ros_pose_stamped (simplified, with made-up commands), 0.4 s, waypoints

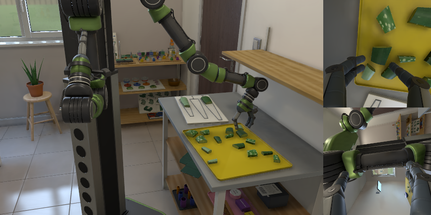R 118 -263 1323, -57 81 14, -12 9 -99, 126, tips 0 -75 146, 12 74 147, -12 74 147. L 504 443 855, 1 0 -100, -63 -78 -1, 54, tips 0 36 145, 12 -34 146, -12 -35 147. Base. Camera 784 -940 1530, -45 80 -39, 87 49 0
right_pose: {position: {x: 0.1176, y: -0.2632, z: 1.3233}, orientation: {x: -0.627, y: -0.185, z: 0.245, w: 0.716}}
right_gripper: {position: 0.1261}
right_thumb: {thumb_x: 0.0000, thumb_y: -0.0748, thumb_z: 0.1456}
right_index: {index_x: 0.0115, index_y: 0.0736, index_z: 0.1467}
right_middle: {middle_x: -0.0115, middle_y: 0.0736, middle_z: 0.1467}
left_pose: {position: {x: 0.5035, y: 0.4427, z: 0.8547}, orientation: {x: -0.942, y: 0.335, z: -0.004, w: 0.003}}
left_gripper: {position: 0.0536}
left_thumb: {thumb_x: 0.0000, thumb_y: 0.0360, thumb_z: 0.1452}
left_index: {index_x: 0.0115, index_y: -0.0344, index_z: 0.1464}
left_middle: {middle_x: -0.0115, middle_y: -0.0349, middle_z: 0.1466}
base: {forward: 0.0000, left: 0.0000, turn_left: 0.000}

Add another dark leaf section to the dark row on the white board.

right_pose: {position: {x: 0.1171, y: -0.2632, z: 1.3234}, orientation: {x: -0.633, y: -0.187, z: 0.242, w: 0.711}}
left_pose: {position: {x: 0.5095, y: 0.4328, z: 0.8537}, orientation: {x: -0.928, y: 0.373, z: -0.002, w: -0.002}}
left_gripper: {position: 0.0540}
left_thumb: {thumb_x: 0.0000, thumb_y: 0.0351, thumb_z: 0.1452}
left_index: {index_x: 0.0115, index_y: -0.0347, index_z: 0.1471}
left_middle: {middle_x: -0.0115, middle_y: -0.0343, middle_z: 0.1462}
